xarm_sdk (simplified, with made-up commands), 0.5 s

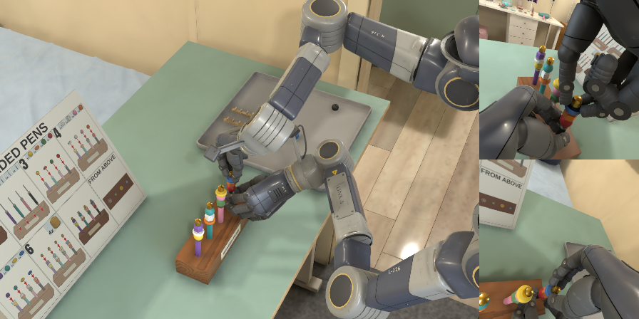R 522 -123 155, 0 0 -100, 59 -80 0, 10, tips 14 34 125, 24 57 126, 7 60 126, -10 41 61, -22 40 55. L 523 -125 85, 74 -35 -58, -43 -90 0, 5, tips 15 -37 124, 21 -55 125, 4 -57 125, -12 -52 122, -27 -52 109. Base. Camera 393 808 1111, 9 -71 -70, -99 -12 0
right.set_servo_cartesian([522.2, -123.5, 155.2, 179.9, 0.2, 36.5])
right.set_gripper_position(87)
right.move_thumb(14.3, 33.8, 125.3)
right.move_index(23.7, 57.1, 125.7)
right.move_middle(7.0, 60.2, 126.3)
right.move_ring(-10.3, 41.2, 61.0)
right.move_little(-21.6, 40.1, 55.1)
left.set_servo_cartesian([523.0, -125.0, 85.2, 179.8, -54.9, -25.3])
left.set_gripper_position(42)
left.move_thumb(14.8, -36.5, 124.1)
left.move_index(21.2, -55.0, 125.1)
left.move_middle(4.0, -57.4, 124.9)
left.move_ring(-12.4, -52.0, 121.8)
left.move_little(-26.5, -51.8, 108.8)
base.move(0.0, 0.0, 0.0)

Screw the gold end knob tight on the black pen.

right.set_servo_cartesian([520.9, -126.9, 156.3, 180.1, 0.3, 98.2])
right.set_gripper_position(153)
right.move_thumb(14.8, 30.4, 124.4)
right.move_index(23.7, 62.6, 125.7)
right.move_middle(6.9, 62.6, 125.1)
right.move_ring(-10.3, 41.2, 63.0)
right.move_little(-21.6, 40.1, 57.1)
left.set_servo_cartesian([522.2, -126.9, 85.9, 179.9, -54.8, -25.4])
left.set_gripper_position(0)
left.move_thumb(15.5, -53.8, 117.8)
left.move_index(20.3, -45.6, 121.3)
left.move_middle(4.6, -50.3, 122.0)
left.move_ring(-12.4, -51.9, 121.8)
left.move_little(-27.1, -52.1, 109.0)
base.move(-0.1, -0.1, 0.0)
